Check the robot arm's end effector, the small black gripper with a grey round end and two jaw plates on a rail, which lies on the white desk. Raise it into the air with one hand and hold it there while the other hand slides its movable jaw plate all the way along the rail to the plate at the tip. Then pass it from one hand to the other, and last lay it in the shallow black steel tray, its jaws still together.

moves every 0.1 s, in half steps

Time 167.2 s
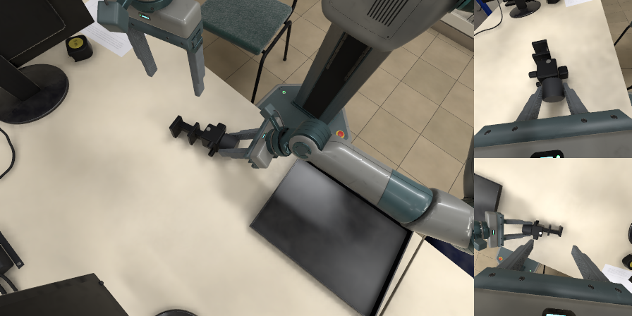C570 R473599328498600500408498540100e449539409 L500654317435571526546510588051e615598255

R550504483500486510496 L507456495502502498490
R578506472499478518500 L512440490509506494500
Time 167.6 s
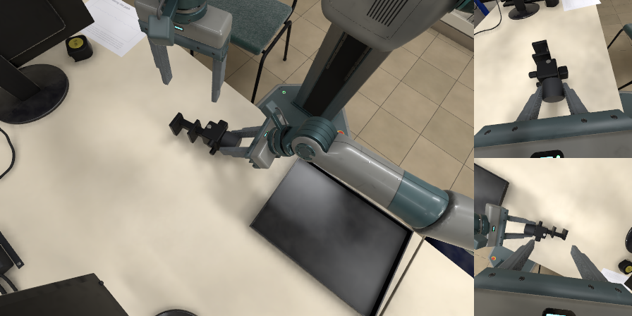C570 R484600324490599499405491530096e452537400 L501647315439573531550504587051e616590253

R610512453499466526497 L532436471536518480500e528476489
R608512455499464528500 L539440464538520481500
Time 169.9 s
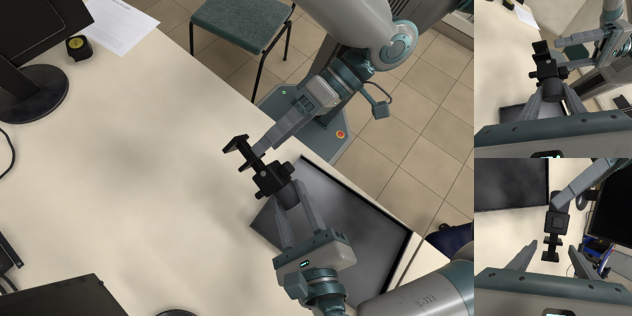C570 R521613296441571461447430452082e491528353 L534621276491545589561432540051e617586252

L499496504502500500500
R499496506 L497496504
hold
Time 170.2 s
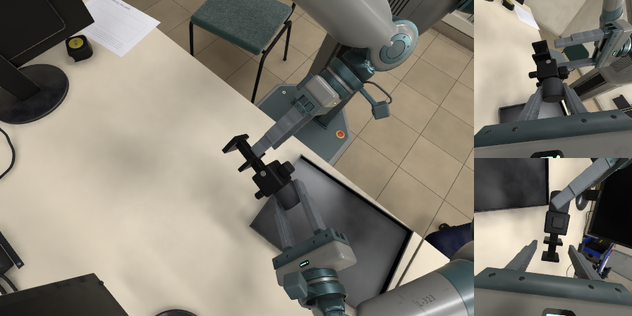C570 R521613297441571461447430452082e491528353 L534621276491545589561432540051e617587252

hold
hold
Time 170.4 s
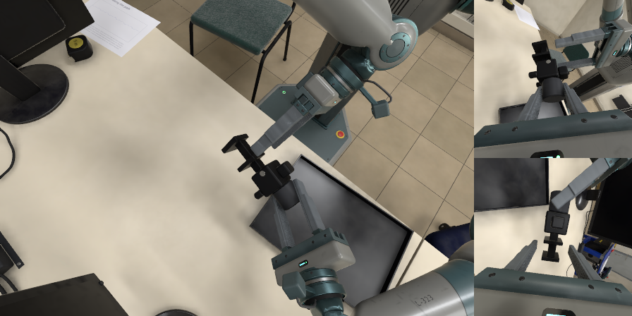C570 R520613297441571461447430452082e490528354 L533621276492545589561432540051e617587252

hold
R492514488
R485532473500500498496
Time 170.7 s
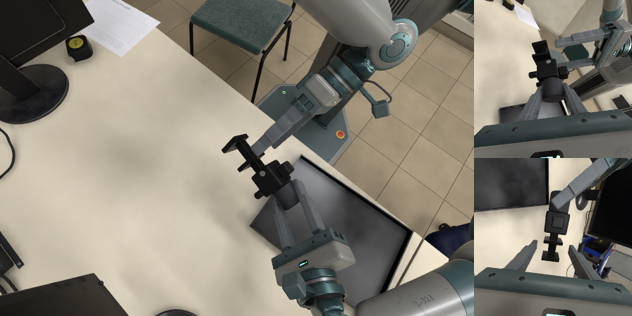C570 R520613296441571461447430452082e490528353 L533621276492545589561432540051e617587252

R478544465
R477542467501500496500
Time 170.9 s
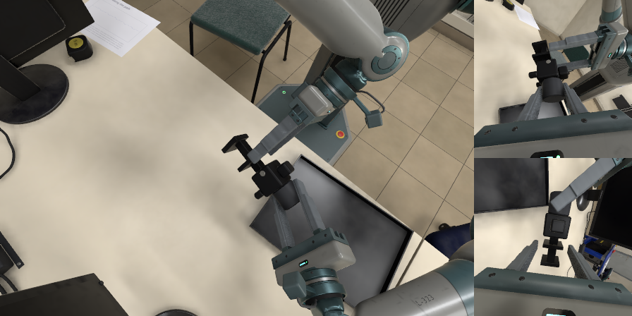C570 R518617293441571462446430452078e490531353 L533621276492545589561432540051e617587252

R480534476
R483526483
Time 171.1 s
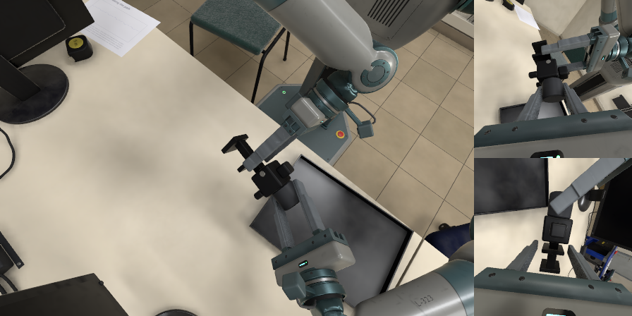C570 R516620290442572462446431452078e489534352 L533621276492545589561432540051e617587252

R489516492500500498500
hold
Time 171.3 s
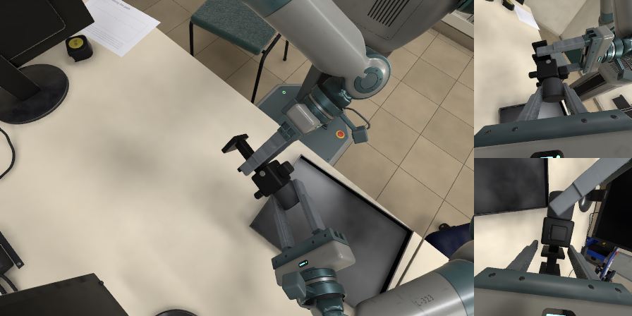C570 R515622289442572462446431452078e488536352 L533621276492545589561432540051e617587252

R498500502
R499498504498500500468
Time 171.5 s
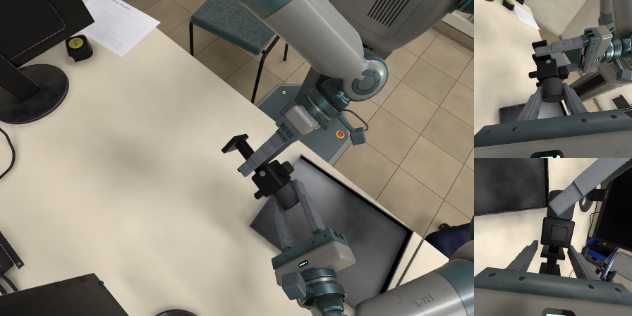C570 R515623289442573463445432452078e488536352 L533621276492545589561432540051e617587252

hold
hold
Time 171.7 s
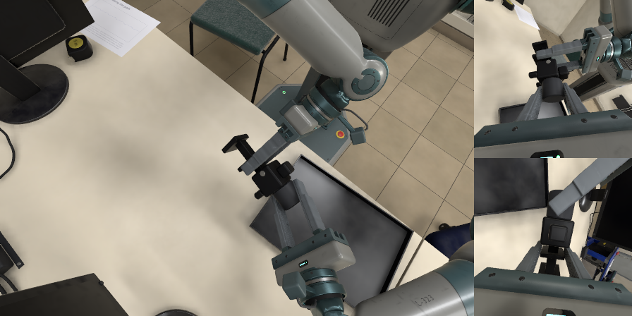C570 R515623289442572462445431452055e488536352 L534621276492545589561432540051e617587252

R500498502500500500500
R499498504
R491496515
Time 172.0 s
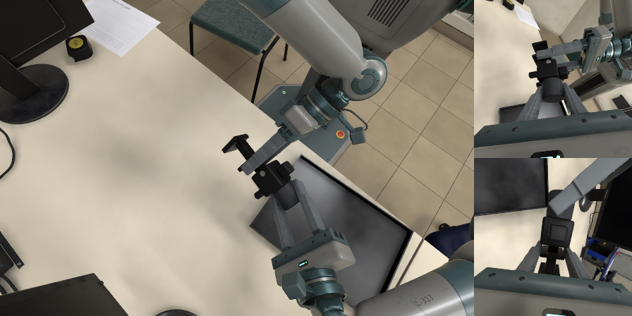C570 R515623289442572462445431452055e488536352 L533621276492545589561432540051e617587252

R483496527
R472496540
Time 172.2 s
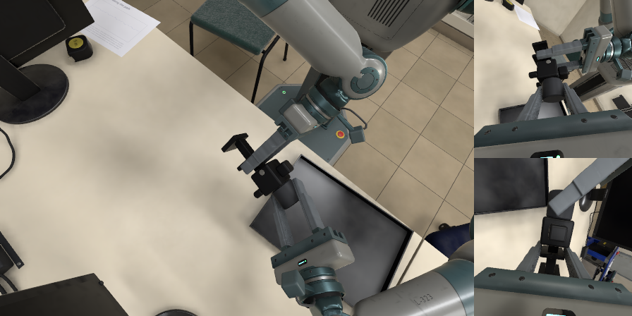C570 R514622290442572462445431452055e487535353 L533621277492545589561432540051e617587252

R467496547
R464494550
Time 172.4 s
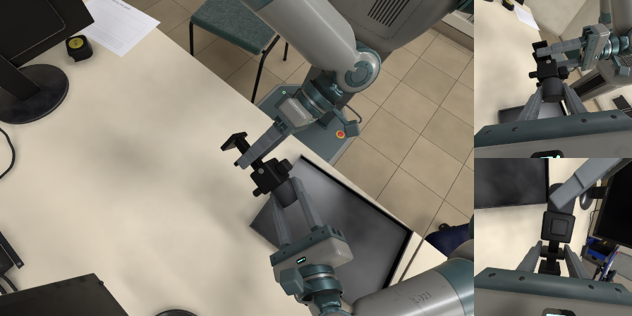C570 R512622293442572462445431452055e485535355 L533621277491545589561432540051e617587252

R465494548
R467494545
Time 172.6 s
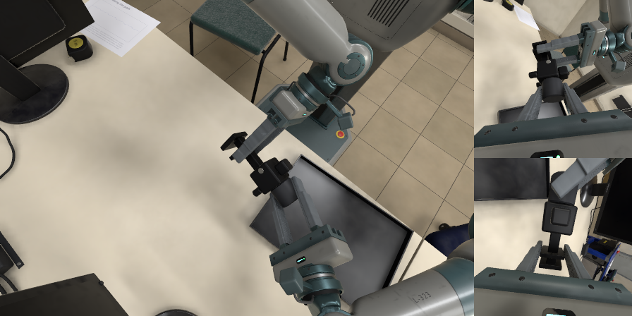C570 R510622296443572462445431452055e482534358 L533621277492545589561432540051e617587252

R470496539
R479498529
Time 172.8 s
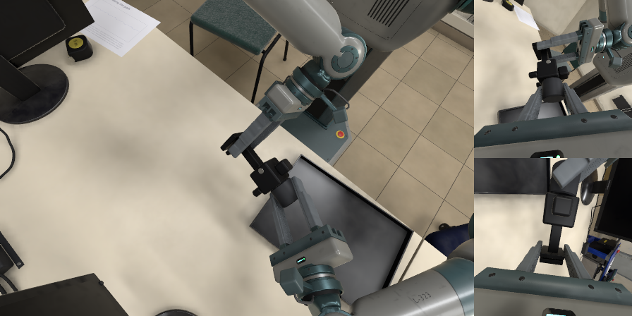C570 R508622299443572462445431452055e480533360 L533621277491544589561432540051e617587252

R486498520
hold
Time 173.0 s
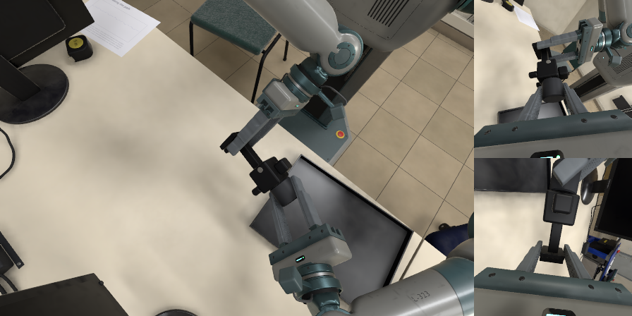C570 R507622300443572461445431452056e479533361 L532621278491544589561432540051e616587252

hold
R497500504
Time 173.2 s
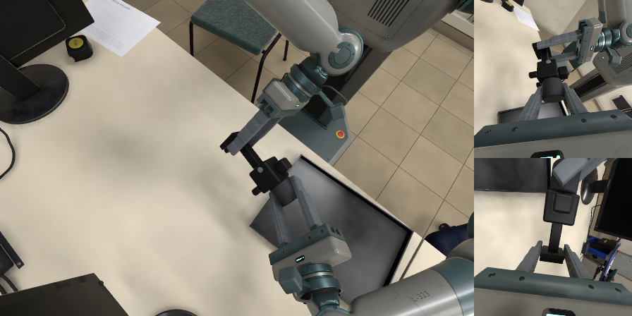C570 R507621300443572461445431452055e479533361 L532621278491544589562432540051e616587252

R503500494502504500526
R505500495
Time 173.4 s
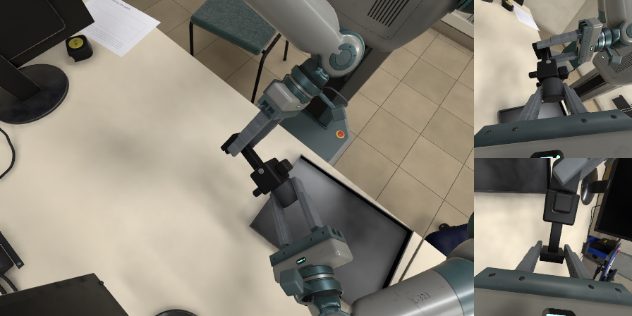C570 R507622299443573462445432452073e480533360 L533621277492544589561432540051e616587252

R503500496
hold
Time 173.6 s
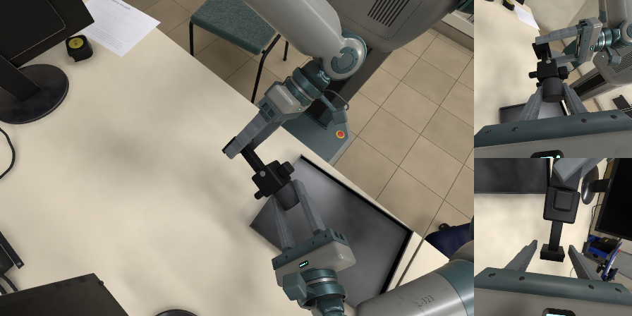C570 R508622299442573463445432452081e480533360 L534621276491545589561432540051e617587252

R502498498498498500500
R513498486491490494500
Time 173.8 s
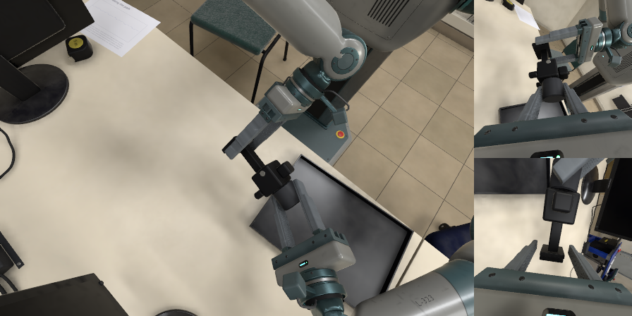C570 R508622298443573462445432452081e481533359 L533621276492545589561432540051e617586252

R528500470484482487500
R538500456479474482500
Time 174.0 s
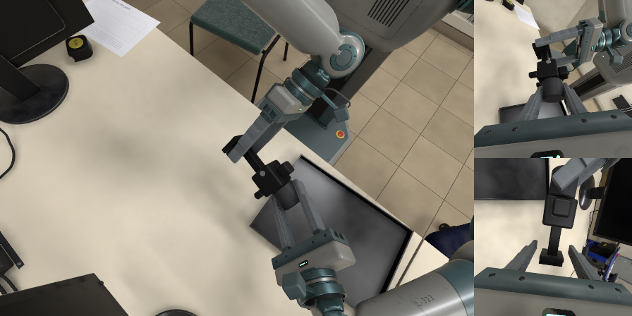C570 R510622295448573456445431452081e479534360 L533621276492545589561432540051e617586252

R543500451477472480500
R545498451477470480500
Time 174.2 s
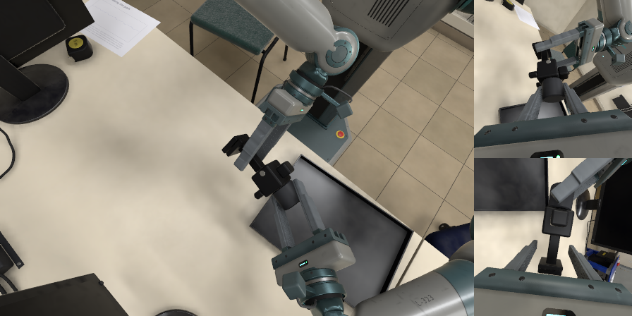C570 R514622291456572447445432452081e477536362 L533621276492545589561432540051e617587252

R545498451477470480500
R545496455477470482500
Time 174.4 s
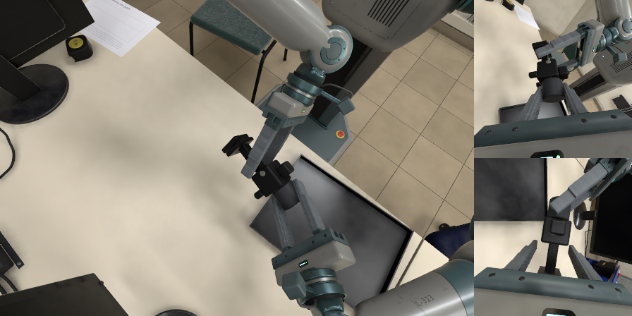C570 R517622287463572441445432452081e474538364 L533621276492545589561432540051e617587252

R540496457477472482500
R537496462479476482500
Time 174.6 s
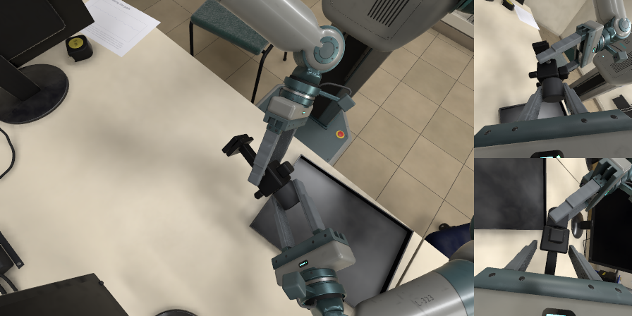C570 R521622282474568432445431452081e471541366 L533621276492545589561432540051e617587252

R530496469482480485500
R520496481
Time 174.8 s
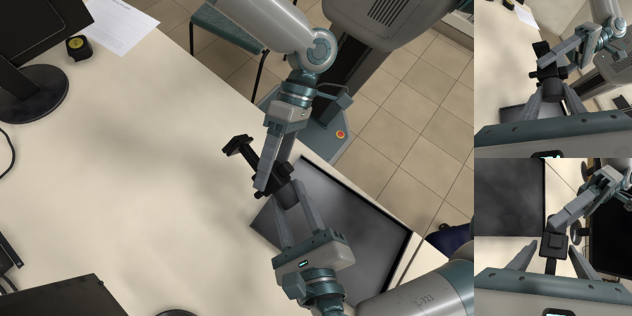C570 R524622280481566427445432452081e469544367 L533621276492545589561432540051e617587252

hold
hold
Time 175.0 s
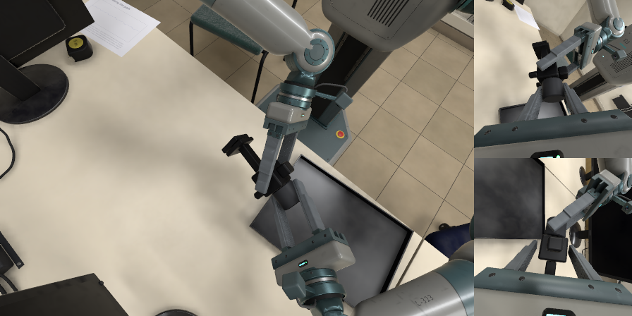C570 R525622279482565426445432452081e468546368 L533621276492545589561432540051e617587252

R502498502498498500460
R502498502498498500460
